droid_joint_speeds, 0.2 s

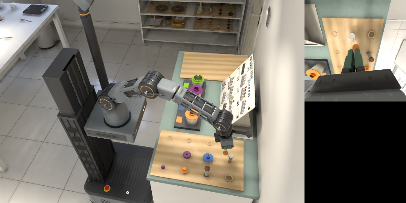R joints 14 47 63 6 58 -29, 663 -138 182, 21 3 -98, 20 -98 1, 5. Torso joints 480. Base. Camera 566 -885 1268, -21 65 -73, 97 23 -8

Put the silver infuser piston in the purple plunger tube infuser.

[-0.32, -0.54, 0.84, -0.03, -0.33, 0.22, 1.00, 0.000, 0.000, 0.000, 0.00]
